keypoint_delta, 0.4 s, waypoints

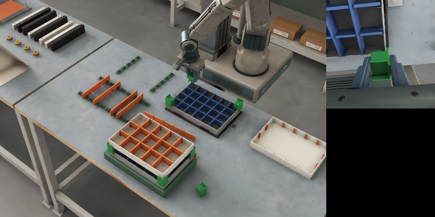R 128 1265 1503, 12 98 16, -78 -1 63, 28. Base. Camera 1345, 0 70 72, 100 0 0

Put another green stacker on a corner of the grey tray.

R497512500480500516523501481 B500500500
